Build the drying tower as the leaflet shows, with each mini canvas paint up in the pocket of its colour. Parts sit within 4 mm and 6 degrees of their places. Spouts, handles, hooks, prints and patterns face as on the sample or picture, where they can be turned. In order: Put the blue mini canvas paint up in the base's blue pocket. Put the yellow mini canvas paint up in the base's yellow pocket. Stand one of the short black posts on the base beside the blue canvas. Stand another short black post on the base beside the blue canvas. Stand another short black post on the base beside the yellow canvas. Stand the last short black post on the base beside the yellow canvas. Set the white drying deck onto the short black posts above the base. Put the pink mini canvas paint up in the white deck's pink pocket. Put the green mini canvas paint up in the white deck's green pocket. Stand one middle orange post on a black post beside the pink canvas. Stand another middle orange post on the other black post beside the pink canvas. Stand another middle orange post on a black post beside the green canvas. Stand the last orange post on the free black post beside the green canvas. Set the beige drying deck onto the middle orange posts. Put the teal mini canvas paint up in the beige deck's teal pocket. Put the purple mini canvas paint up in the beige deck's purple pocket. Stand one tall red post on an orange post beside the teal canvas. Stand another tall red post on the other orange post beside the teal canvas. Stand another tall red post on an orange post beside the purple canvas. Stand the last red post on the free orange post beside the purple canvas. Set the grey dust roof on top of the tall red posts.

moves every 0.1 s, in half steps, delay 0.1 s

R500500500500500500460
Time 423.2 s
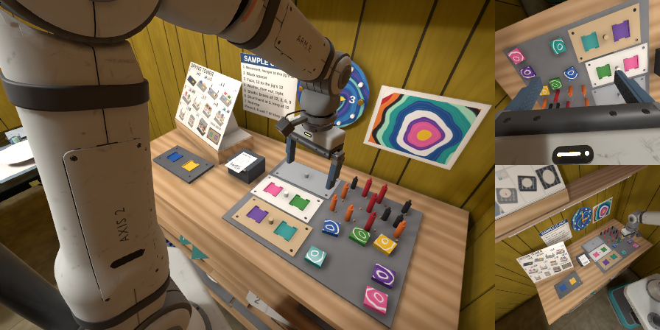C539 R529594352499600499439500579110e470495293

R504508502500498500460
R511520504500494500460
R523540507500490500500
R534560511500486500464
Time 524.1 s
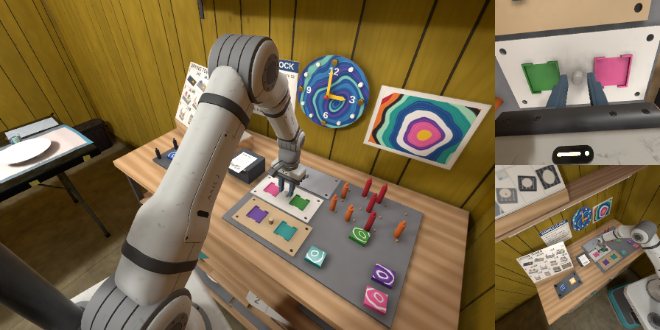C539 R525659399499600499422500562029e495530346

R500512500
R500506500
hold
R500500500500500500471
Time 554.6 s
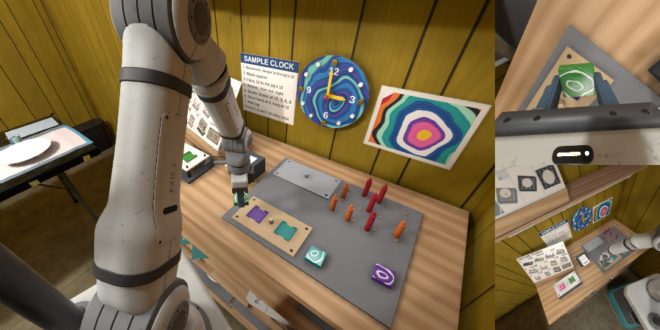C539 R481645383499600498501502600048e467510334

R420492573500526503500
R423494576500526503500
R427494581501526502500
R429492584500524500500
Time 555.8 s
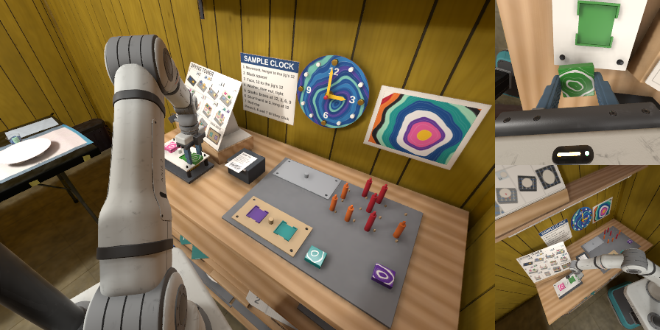C539 R435641436496600497553505584048e446535360

R461506554501516502500
R471512538501512502500
R485514520
R495514507
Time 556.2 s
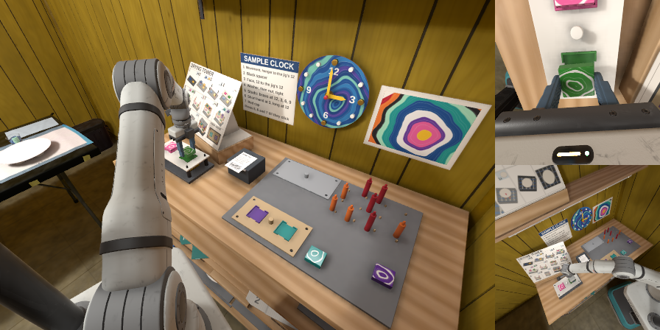C539 R427643446495600498562505578048e443543365

R500508500
R500504500
hold
hold
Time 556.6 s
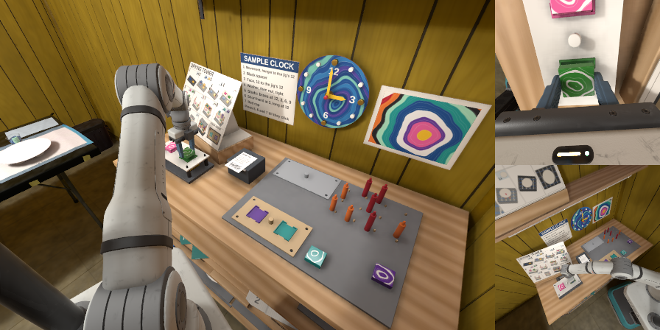C539 R427645447495600499562504578048e442544365

hold
R502504499499502498500
R502508499
R502510499
R500508500
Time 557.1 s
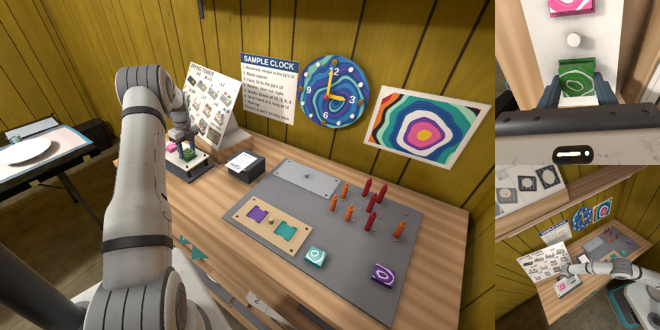C539 R427646447495600498563505577048e442545366

R502506499499500498500
R503506500500500497500
R503506500502500496500
R500504500501500494500
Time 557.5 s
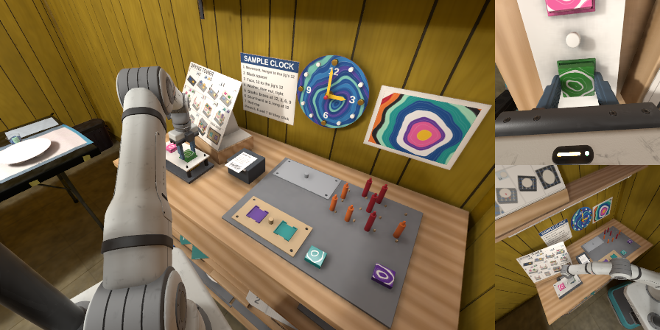C539 R428648447497600498563504577048e442546366

R499504498501500494500
R499504498501500494500
R500504500
R500502500500500497500
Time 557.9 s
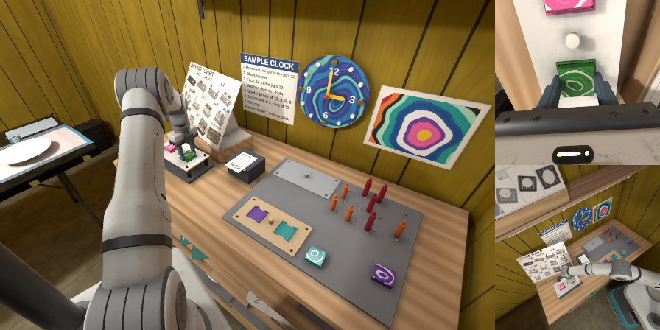C539 R427649446501600499563501577048e441546366

R500502500
hold
hold
R500502500500500500510
R500502500500500500509
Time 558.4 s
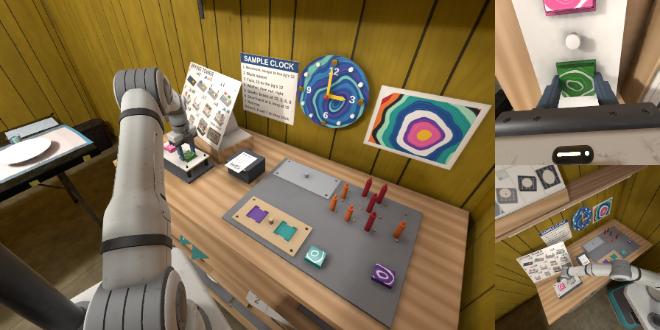C539 R427649446501600499563500578048e441546366

hold
hold
R500490500
R500474500
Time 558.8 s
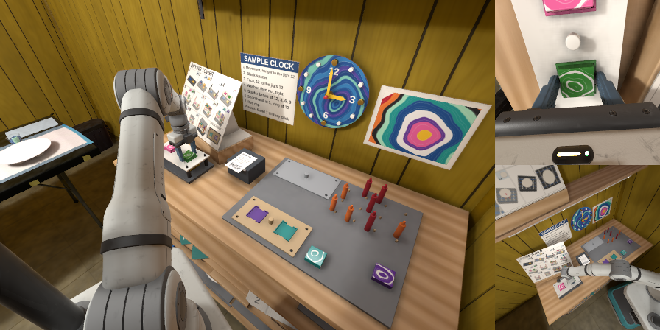C539 R427649446501600499563500578057e441546366

R512460493500498500500
R533450484499494498500
R560454473499486498474
R581468461499476498500
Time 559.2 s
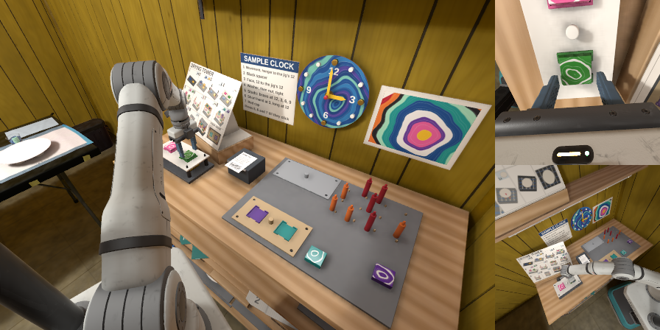C539 R432640444502600499561500580057e444538362

R596482454498472497500
R600488452498472497500
R598490453498472497500
R598492453499470496500
